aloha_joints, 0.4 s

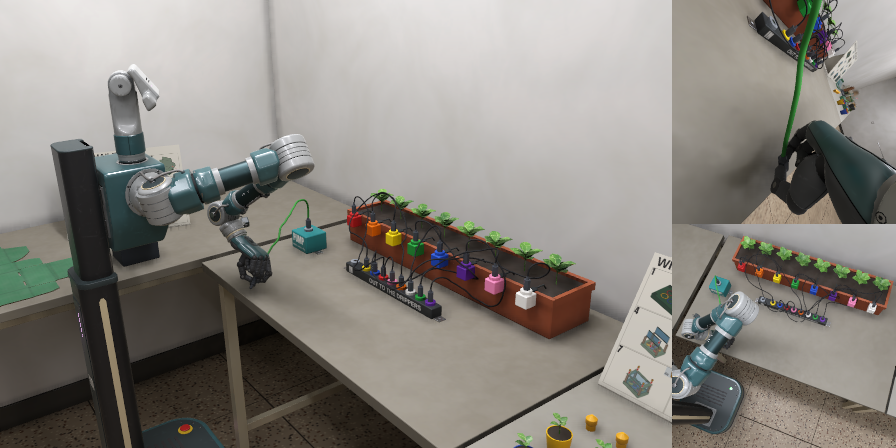R joints 106 20 -133 137 -98 95 -19, 298 -150 22, -28 -21 -94, 59 -80 0, 3, tips 20 34 107, 18 58 108, 7 45 63, -10 42 56, -22 41 51. Torso joints 626. Base. Camera -429 -1710 836, 51 78 -35, 83 -56 -4
[1.848, 0.357, -2.313, 2.394, -1.710, 1.660, -0.338, 0.03, 0.020, 0.034, 0.107, 0.018, 0.058, 0.108, 0.007, 0.045, 0.063, -0.010, 0.042, 0.056, -0.022, 0.041, 0.051, 0.626, 0.000, 0.000, 0.000]

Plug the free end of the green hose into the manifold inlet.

[1.825, 0.348, -2.324, 2.384, -1.731, 1.655, -0.326, 0.00, 0.021, 0.059, 0.087, 0.025, 0.033, 0.089, 0.007, 0.045, 0.063, -0.010, 0.042, 0.056, -0.021, 0.041, 0.051, 0.626, 0.000, 0.000, 0.000]
